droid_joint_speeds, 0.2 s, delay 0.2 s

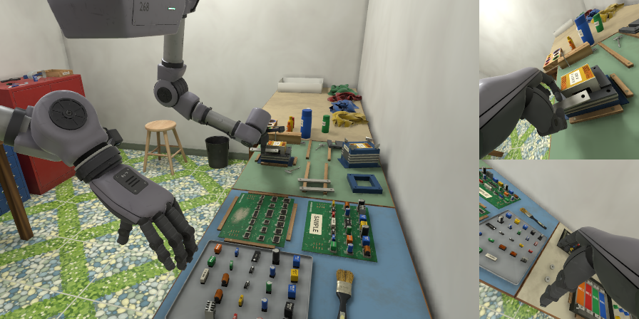R joints -66 53 136 -17 -39 66, 219 -350 1000, 0 0 -100, 100 0 0, 96, tips 15 -12 123, 26 105 124, 5 106 125, -16 106 122, -40 102 103. L joints -21 8 88 -41 -83 118, 230 463 843, 0 22 -97, 24 -95 -22, 6, tips 15 -30 109, 22 -58 110, 5 -45 63, -12 -43 56, -28 -41 51. Torso joints 618. Base. Camera 459 -701 1316, -25 88 -40, 96 26 -2

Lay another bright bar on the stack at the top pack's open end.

[0.01, -0.01, 0.00, 0.01, 0.00, -0.02, 0.00, 0.000, 0.000, 0.000, 0.000, 0.000, 0.000, 0.000, 0.000, 0.000, 0.000, 0.000, 0.000, 0.000, 0.000, 0.000, 0.01, 0.01, -0.03, 0.01, 0.01, 0.01, 1.00, 0.000, 0.000, 0.000, 0.000, 0.000, 0.000, 0.000, 0.000, 0.000, 0.000, 0.000, 0.000, 0.000, 0.000, 0.000, 0.000, 0.000, 0.000, 0.00]
